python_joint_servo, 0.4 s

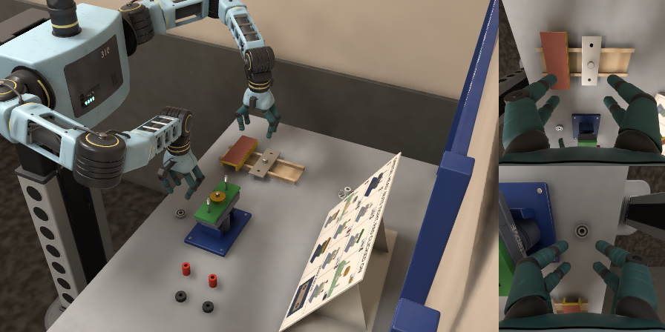R joints 88 14 -108 111 -99 73 98, 333 16 87, 0 0 -100, -100 0 0, 37, tips 19 -26 131, 19 27 131, -19 25 131, -19 -25 131. L joints 100 67 -110 113 -91 78 45, 433 288 150, 0 0 -100, 100 -1 0, 70, tips 19 43 131, 19 -43 131, -19 -43 131, -19 43 131. Torso joints 778. Base. Camera 942 -877 1035, -32 71 -63, 90 43 1
right.servo_j([1.531, 0.248, -1.886, 1.929, -1.731, 1.278, 1.716])
right.gripper.move(0.037)
right.move_thumb(0.019, -0.026, 0.131)
right.move_index(0.019, 0.027, 0.131)
right.move_middle(-0.019, 0.025, 0.131)
right.move_ring(-0.019, -0.025, 0.131)
left.servo_j([1.747, 1.175, -1.921, 1.977, -1.586, 1.369, 0.786])
left.gripper.move(0.070)
left.move_thumb(0.019, 0.043, 0.131)
left.move_index(0.019, -0.043, 0.131)
left.move_middle(-0.019, -0.043, 0.131)
left.move_ring(-0.019, 0.043, 0.131)
torso.move(0.778)
base.move(0.000, 0.000, 0.000)

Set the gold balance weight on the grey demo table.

right.servo_j([1.681, 0.294, -1.716, 1.981, -1.518, 1.425, 1.679])
right.move_index(0.019, 0.026, 0.131)
right.move_middle(-0.019, 0.026, 0.131)
right.move_ring(-0.019, -0.026, 0.131)
left.servo_j([1.751, 1.176, -1.919, 1.979, -1.583, 1.374, 0.786])
left.move_index(0.019, -0.044, 0.131)
torso.move(0.776)
